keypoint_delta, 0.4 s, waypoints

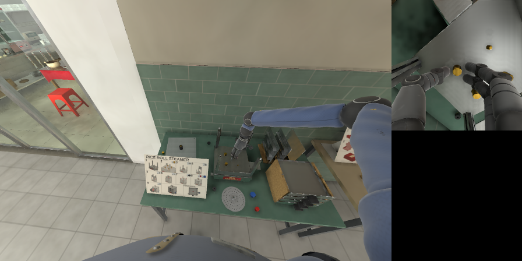R 329 878 598, 0 100 -1, -72 0 -70, 30, tips 0 -27 176, 15 27 177, -15 25 177. Base. Camera 977, 0 72 70, 100 0 0

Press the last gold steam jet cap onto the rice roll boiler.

R501341499497499497503499504t500500501i500499501m500501501 B500500500
